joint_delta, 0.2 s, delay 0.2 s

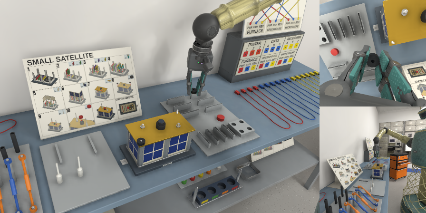R joints 131 43 43 115 -69 -64 -67, 668 -217 1017, 0 0 -100, 84 54 0, 23. Torso joints 656. Camera 333 580 1518, 42 -70 -57, -82 -56 9

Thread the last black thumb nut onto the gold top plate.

R456480552479490485206478 T501
